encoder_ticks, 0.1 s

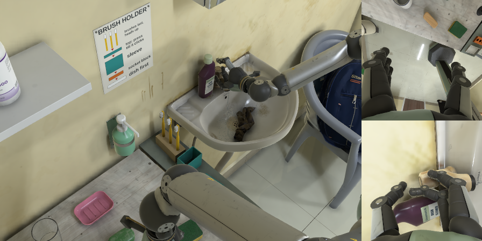R joints 67 51 -102 95 20 -69 -88, 720 -359 186, 85 -42 -32, -29 14 -95, 8, tips 0 -42 145, 23 21 146, 0 -16 121, -23 22 146. L joints -19 133 9 108 -62 33 -142, 457 447 339, 0 0 -100, 0 -100 0, 126, tips 0 76 145, 23 -74 147, 0 -74 147, -23 -74 147. Torso joints 860. Base. Camera 233 755 1259, 34 -57 -75, -85 -53 1
2809,2625,883,3128,2279,1267,1047,8,0,-42,145,23,21,146,0,-16,121,-23,22,146,1832,3560,2156,3282,1348,2425,434,126,0,76,145,23,-74,147,0,-74,147,-23,-74,147,860,0,0,2048

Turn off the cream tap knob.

2813,2610,877,3094,2294,1276,1051,9,0,-42,145,23,19,146,0,-16,122,-23,18,147,1825,3563,2159,3277,1350,2427,434,126,0,76,145,23,-74,147,0,-74,147,-23,-74,147,860,0,0,2048
